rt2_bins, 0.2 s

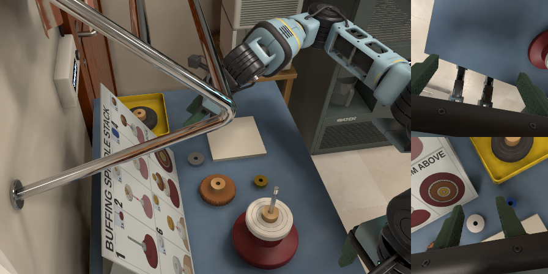R 504 -513 137, 51 -26 -82, -44 -90 1, 46. L 428 58 276, 0 0 -100, 0 -100 0, 110. Base. Camera 730 188 828, -25 -65 -72, -94 34 2

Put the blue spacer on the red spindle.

0 121 100 107 128 128 128 149 128 128 128 128 128 128 0 128 128 128
